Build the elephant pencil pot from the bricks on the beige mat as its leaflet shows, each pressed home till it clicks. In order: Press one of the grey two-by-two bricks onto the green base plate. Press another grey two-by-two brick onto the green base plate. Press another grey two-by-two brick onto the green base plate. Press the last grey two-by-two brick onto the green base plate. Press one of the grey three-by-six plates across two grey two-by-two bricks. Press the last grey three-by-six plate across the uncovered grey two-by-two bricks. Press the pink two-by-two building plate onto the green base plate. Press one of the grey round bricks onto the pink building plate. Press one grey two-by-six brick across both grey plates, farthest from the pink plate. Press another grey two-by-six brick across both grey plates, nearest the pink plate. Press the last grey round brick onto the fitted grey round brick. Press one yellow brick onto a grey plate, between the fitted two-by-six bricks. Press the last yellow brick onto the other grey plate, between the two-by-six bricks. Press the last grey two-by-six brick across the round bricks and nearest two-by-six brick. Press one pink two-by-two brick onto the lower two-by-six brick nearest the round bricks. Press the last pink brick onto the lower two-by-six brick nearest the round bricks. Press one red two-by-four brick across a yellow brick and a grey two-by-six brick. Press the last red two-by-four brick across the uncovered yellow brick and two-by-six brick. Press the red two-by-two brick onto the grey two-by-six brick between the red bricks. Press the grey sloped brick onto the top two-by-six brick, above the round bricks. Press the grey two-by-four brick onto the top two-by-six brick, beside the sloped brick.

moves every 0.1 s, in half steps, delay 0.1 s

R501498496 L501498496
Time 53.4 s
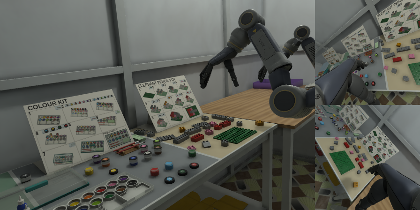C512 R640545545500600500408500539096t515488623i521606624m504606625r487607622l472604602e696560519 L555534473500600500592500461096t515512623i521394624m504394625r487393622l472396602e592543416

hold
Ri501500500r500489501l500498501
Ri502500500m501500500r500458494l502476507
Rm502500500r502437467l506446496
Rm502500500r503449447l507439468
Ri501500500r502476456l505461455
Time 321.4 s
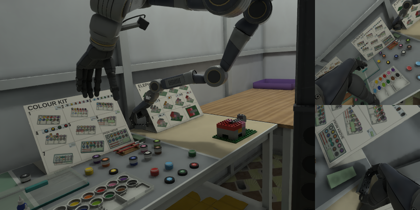C512 R473590558502599510403500524058t515511624i524584626m507584625r490541559l479540553e568534515 L462525406500600500566500425096t515512623i521394624m504394625r487393622l472396602e489452453

R594492468500458500500t501519497i499489499r500501498l500501498
R603502474498456500500m500490498r499501498
R606502479498456500500t501521497m500489498l500501499
R606502479500456500500t502525497i499487499m500488498r499501499
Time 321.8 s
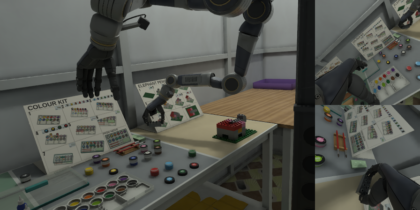C512 R491589552499599510400499496058t515511624i523584625m506584625r490542557l479541552e581540511 L462525406500600500566500425096t515512623i521394624m504394625r487393622l472396602e489452453

R606502479500456498500t502527496i499486499m500487498r500501499
R607502477498456498500m500486498
R605502476498458498500t502528495i499485498
R603506476498458500500t502529495m499486497
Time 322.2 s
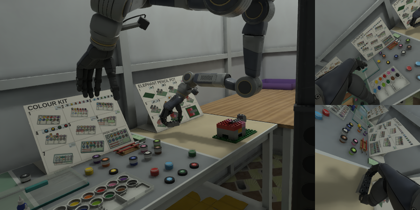C512 R514589547496599510407500464058t515511624i523584625m507584625r490543556l478542551e595544505 L462525406500600500566500425096t515512623i521394624m504394625r487393622l472396602e489452453

R597516475498458500500
R578534479498466498500t502528495i499486499
R554548484498476498500
R530552492500488498500
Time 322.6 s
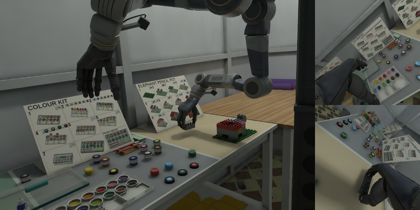C512 R532594542493599508420500440058t515511624i523583625m506584625r490543556l478542551e602544499 L463524406500600500566500425096t515512623i521394624m504394625r487393622l472396602e489452453

R511544498500496500500t502527496i499487499m500487498
R502526500
hold
hold
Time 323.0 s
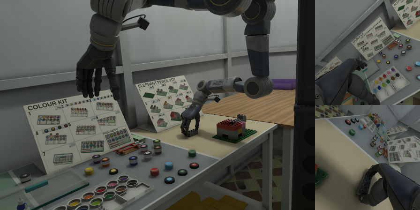C512 R534602542493599508422500437058t515511624i523584625m506584625r490543556l478542551e602544498 L462525406500600500566500425096t515512623i521394624m504394625r487393622l472396602e489452454

Rt502526496m500488498
Rt501519497i500490499m500491498
Rt500507500i500497500m500497500
Rt500499500i500501500m500501500
Rt500498500i500502500m500502500
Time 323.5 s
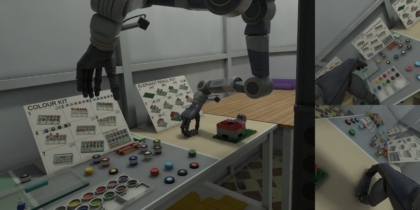C512 R534602542493599508422500437059t515510624i524584625m506584625r490543556l478542551e602544498 L462525406500600500566500425096t515512623i521394624m504394625r487393622l472396602e489452454

Rt500497500i500503500m500503500
Rt500497500i500504500m500504500
Rt500494500i500506500m500505500r500500503l500499501
Rt500496500i500503500m500503500r500499504l501498505
Rr500498507l500499504
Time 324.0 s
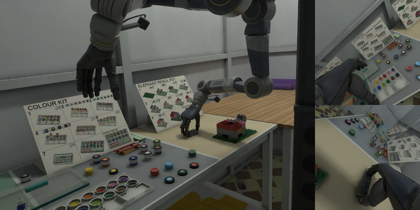C512 R534602542493599508422500437069t515505624i524589625m506589625r490543556l478541551e602544498 L462525406500600500566500425096t515512623i521394624m504394625r487393622l472396602e489452454

Rr500499504l500499503
R502494498r500501503l500500502
R502474498r500500502
R502452498t500504500i500496500m500496500r500499504l501499504
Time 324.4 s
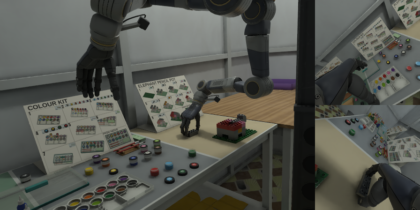C512 R534601542493599508422500437073t515503624i524590625m506590625r490541562l478540556e602544498 L462525406500600500566500425096t515512623i521394624m504394625r487393622l472396602e489452454

R502442500500506500500t500512500i500488500m500488500
R502446500498516498500i500488500m500488500
R500464500498530498500t500506500i500495500m500494500
R500482500498542500500t501509499i500496500m500496499r500500499l500501499
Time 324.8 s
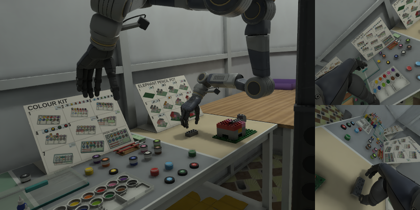C512 R534590542494600508419500442054t515512625i524580625m506581626r490540566l479539560e603544497 L462525406500600500566500425096t515512623i521394624m504394625r487393622l472396602e489452454

R500494498496548499500t500501500m500497500r500500499l500501500
R500498498496550499500i500499500m500499500r499500500
R502500500498550500500t500511499i499493499m500493499r500500499l500500499
R502502500498548500500t500501500i500499500m500499500r500500501l500499500
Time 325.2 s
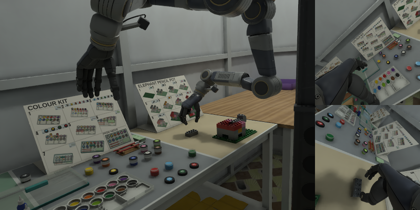C512 R534588542498600507403500477047t515516624i524577625m506577625r490540566l479540559e611543490 L462525406500600500566500425096t515512623i521394624m504394625r487393622l472396602e489452454

R500502500498548502500t500508499i500496499m500496499r500500499l500500499
R500500500498550502500t500495500i501503500m500503500r500500501l500500501
R500500500498550500500m500502500
R502502500498548502500
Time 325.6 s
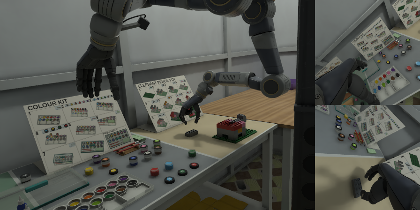C512 R534588542501600505401500515039t515521624i524575625m506575625r490540566l478539559e616542485 L462525406500600500566500425096t515512623i521394624m504394625r487393622l472396602e489452454

R502502498498548502500l501500500
R502500498496550501500
R502500500498550502500
R502502502498550502500
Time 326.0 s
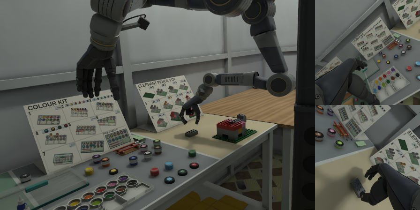C512 R534589542501600502411500545044t515517624i524576625m506576625r490540566l479539560e619541483 L462525406500600500566500425096t515512623i521394624m504394625r487393622l472396602e489452454

R502506500497546504500
R502512498498540502500
R502522498498528502500
R502528500500516502500
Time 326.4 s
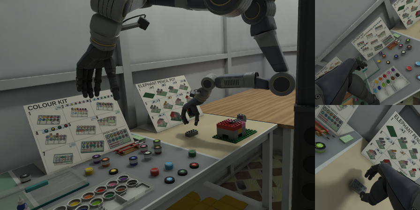C512 R534590542500600500431500573044t515517624i524576625m506576625r490540566l479539559e619540482 L462525406500600500566500425096t515512623i521394624m504394625r487393622l472396602e489452454

R502518500
R502504498500502500500
R502500498
hold
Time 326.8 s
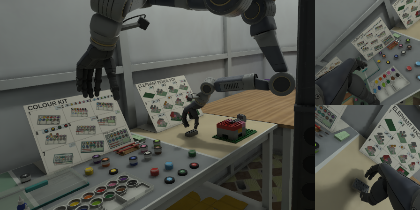C512 R534594542500600500437500578044t515517624i524576625m506576625r490540566l479539559e619540482 L462525406500600500566500425096t515512623i521394624m504394625r487393622l472396602e489452454

hold
hold
R502516500
R504532499500498500500
R504534499
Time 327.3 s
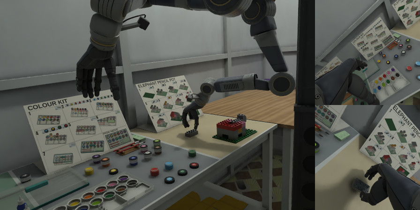C512 R534596542500600500437500578044t515517624i524576625m506576625r490540566l479539559e619541482 L462525406500600500566500425096t515512623i521394624m504394625r487393622l472396602e489452454

R504528499500498500500
R504516499
hold
hold
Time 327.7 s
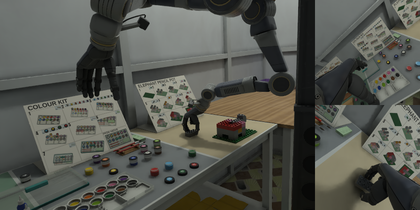C512 R535602542500600500436500577044t515517624i524576625m506576625r490540566l479539559e619541482 L462525406500600500566500425096t515512623i521394624m504394625r487393622l472396602e489452454

Rt500504500i500497500m500497500
Rt500512500i500489500m500489500
Ri500489500m500489500
Rt500501500i500498500m500499500
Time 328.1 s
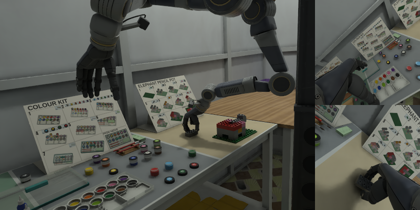C512 R535602542500600500436500577031t515524624i524570625m506570625r490540566l479539559e619540482 L462525406500600500566500425096t515512623i521394624m504394625r487393622l472396602e489452454

Rt501509498i499498499m500497498r500500499l500500499
Rt502524492i498491497m499491496r500500497l500500497
Rt504536486i498483495m499484493
Rt503533487i498483495m499484494r500500497
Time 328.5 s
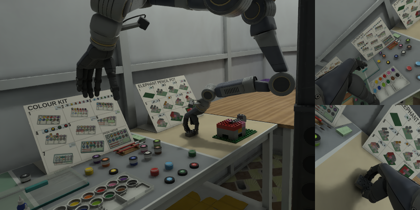C512 R535602542500600500436500577026t515527623i524569625m506569624r490540564l479539558e619540482 L462525406500600500566500425096t515512623i521394624m504394625r487393622l472396602e489452454

R502498500t503533486i498481494m499482493r500500497l501501498
R502490500l501501498
R502480500r500500497l501501498
R500466500r500500497l500500498
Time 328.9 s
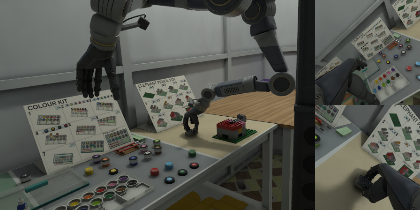C512 R535600542500600500436500577025t515528624i524569625m506568624r490540561l479540555e619540482 L462525406500600500566500425096t515512623i521394624m504394625r487393622l472396602e489452454

R500450500
R502426498t503532487r500501497l500500498
R505406495t503531488i498482495m500483494l500501498
R516400483
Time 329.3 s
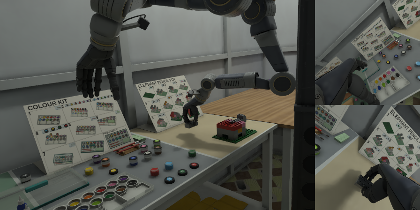C512 R535584541500600500436500577025t515528624i524568625m506568625r490541558l479541552e620540482 L462525406500600500566500425096t515512623i521394624m504394625r487393622l472396602e489452454

R531410469t503530488i498484495m500484494r500501499l500501499
R551440451t503529489m500485494l500501499
R571472441t502527490i498485496r499501499
R588490450i498486496m499486495r499501499
